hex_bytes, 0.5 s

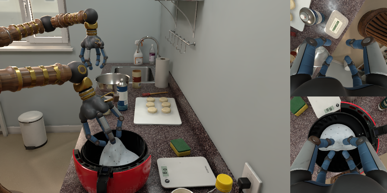R -127 496 736, 42 89 -16, -84 32 -44, 45, tips 0 -32 179, 32 0 179, 0 32 178, -32 0 179. L -305 366 1321, 0 100 0, -20 0 -98, 72, tips 0 46 179, 45 0 179, 0 -46 179, -46 0 179. Base. Camera 1567, 1 40 92, 100 -2 0

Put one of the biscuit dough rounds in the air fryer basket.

8007FE7F6800800800C52800800800800800800800800800800800800800800800800800800A20800800800800800800800800800800800800800800800
